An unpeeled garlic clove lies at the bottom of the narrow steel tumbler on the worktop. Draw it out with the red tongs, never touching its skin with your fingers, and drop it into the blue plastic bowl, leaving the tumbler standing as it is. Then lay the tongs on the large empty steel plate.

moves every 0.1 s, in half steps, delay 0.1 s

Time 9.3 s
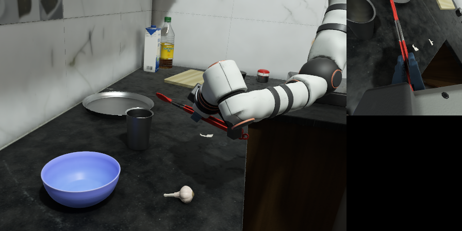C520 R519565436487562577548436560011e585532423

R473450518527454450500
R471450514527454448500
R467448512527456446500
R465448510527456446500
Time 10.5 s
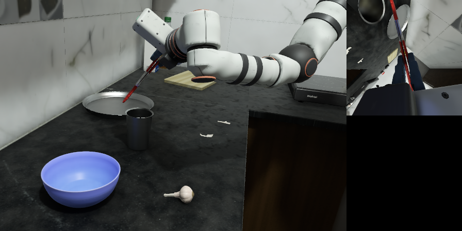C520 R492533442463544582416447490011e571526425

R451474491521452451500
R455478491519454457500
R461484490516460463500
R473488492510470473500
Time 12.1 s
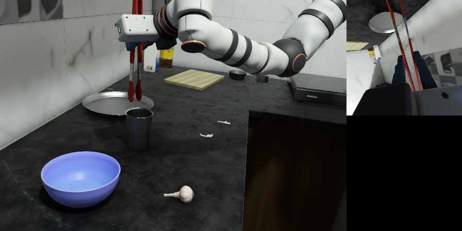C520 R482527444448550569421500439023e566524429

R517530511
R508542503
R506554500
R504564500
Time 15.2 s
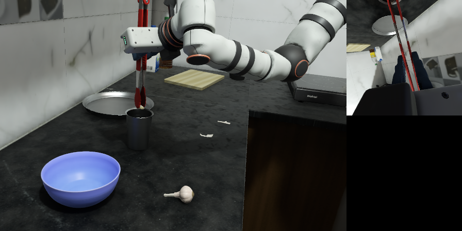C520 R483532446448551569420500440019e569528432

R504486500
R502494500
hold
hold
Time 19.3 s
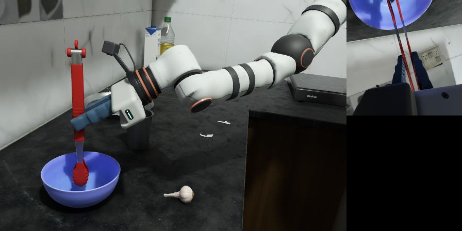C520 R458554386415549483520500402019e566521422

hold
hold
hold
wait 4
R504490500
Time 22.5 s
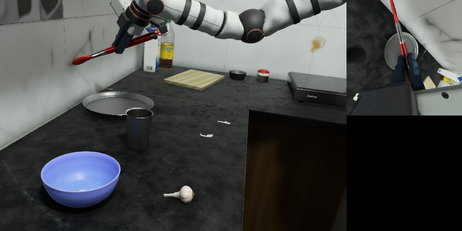C520 R462538485455582534450445566011e553511463

R514492569454556509500
R514490567456554509500
R514488563457554511500
R514486557459550513500
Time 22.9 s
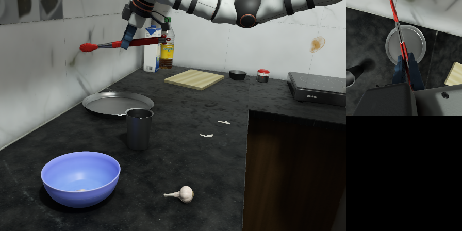C520 R464537500461590521487472595011e551502472

R511486549465546512500
R511488539473536510500
R510490523482524507500
R507494512490512505500
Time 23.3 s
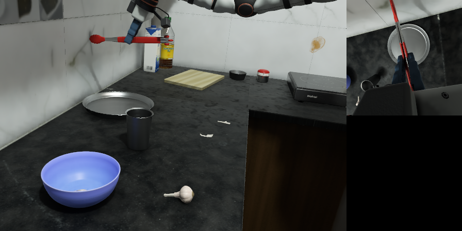C520 R465535510459590511519497598011e551495478

R504496502496504502500
hold
R506498498
hold
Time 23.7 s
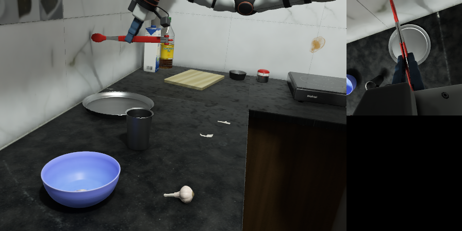C520 R465535511458590510523500597011e551494479

hold
hold
hold
R508498493
hold
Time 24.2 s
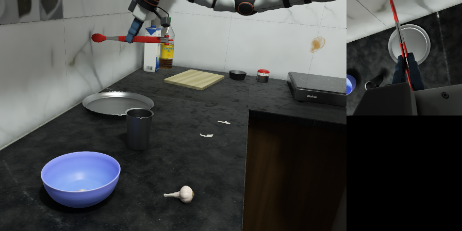C520 R465535511458590510523500597011e551494480

hold
hold
hold
R504502498e496502494
R504512498e496512494
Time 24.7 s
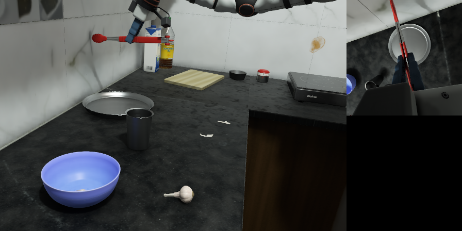C520 R466535511458590510523500597011e552495480

R504522498e496524496
R506532498e498534498
R506540498e500540498
R506548498e500542498
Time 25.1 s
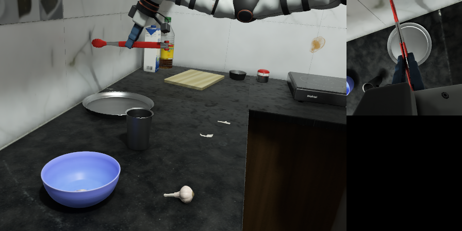C520 R466540511458590510523500597011e552500480

R506546498e498540496
R504540498e498538496
R506536498e498538498
R506534498e498538498
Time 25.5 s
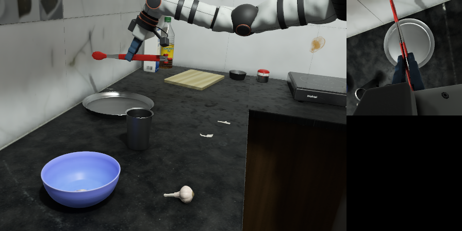C520 R466551511458590510523500597011e552509480

R506534498e498538498
R504534498e498538498
R504536498e498538498
R506536498e498538498
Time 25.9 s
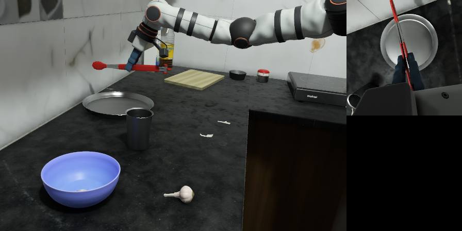C520 R466559511458590510523500597011e552518480

R506538498e498538498
R506536498e498538498
R504538498e498538498
R504534498e498538498
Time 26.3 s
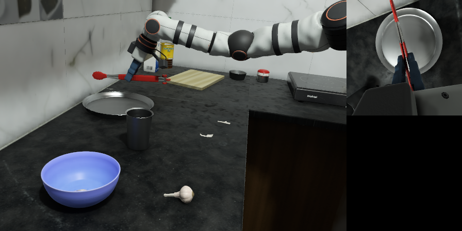C520 R466568511458590510523500597011e552527480

R504536498e498538498
R506536498e498538498
R506536498e498538498
R504536498e498538498
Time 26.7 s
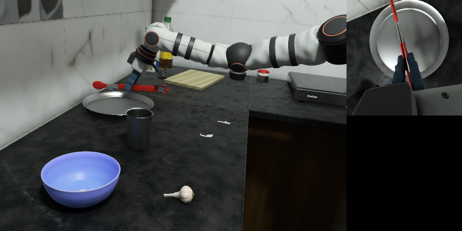C520 R466577511458590510523500597011e552536480

R504538498e498538498
R504536498e498536498
R504532498e498536498
R504524498e498534498
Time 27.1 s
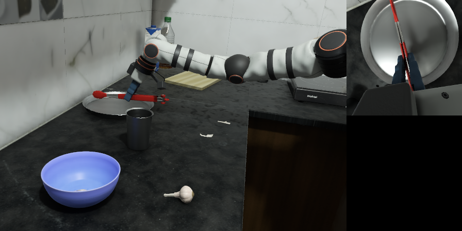C520 R466585511458590510523500597011e552544480

R506514500e498526500
R506506500
hold
hold
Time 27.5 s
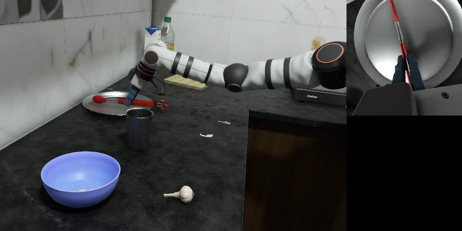C520 R466589511457590510523500597011e552550481

hold
hold
R504500494500500498519
R501500490500500498536
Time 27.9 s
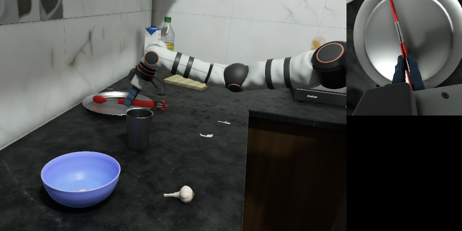C520 R466589511458590510523500597011e552550481

R501500484
R501498480500500500540
R501498480500500500526
R501498484
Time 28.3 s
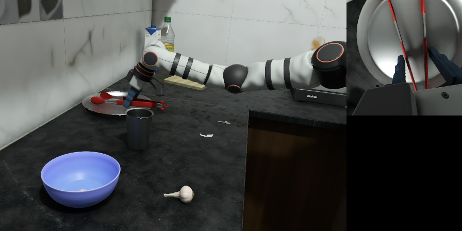C520 R465589508458590510523500597060e552551479

R501496488
R503490492
R510474495
R516454497500500500507
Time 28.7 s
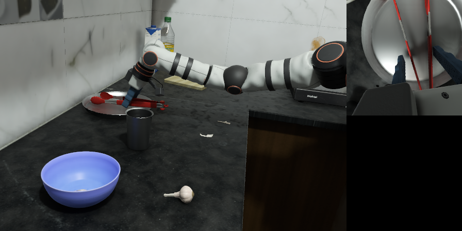C520 R465588506458590510523500597065e551551479

R520432497
R520420495500500500508
R520422495
R518434495
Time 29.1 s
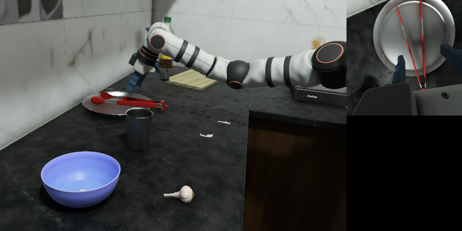C520 R468573505458590510523500597080e553548483

R514456497
R508478497
R504492498
hold
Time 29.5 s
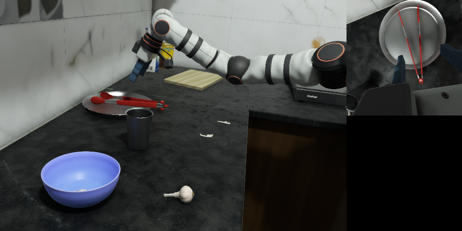C520 R470565505458590510523500597080e553545484

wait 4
R502500500
hold
hold
R502498498
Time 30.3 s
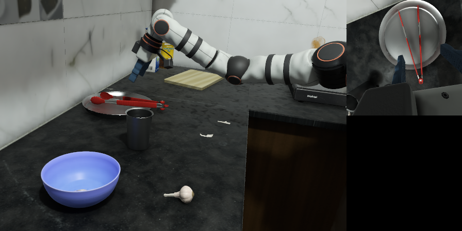C520 R470565505459590510523500597080e553545484

hold
hold
hold
hold
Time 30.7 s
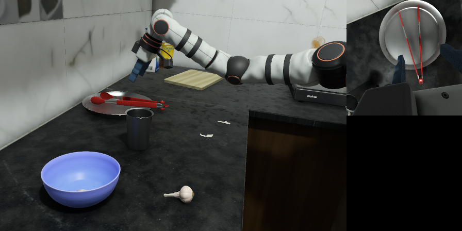C520 R470565505459590510523500597080e552545484

hold
hold
hold
hold
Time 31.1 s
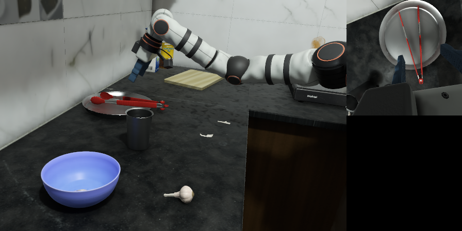C520 R470565505459590510523500597080e552545484

hold
hold
hold
hold
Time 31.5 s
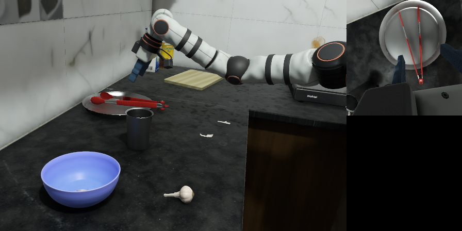C520 R470565505459590510523500597080e552545484

done
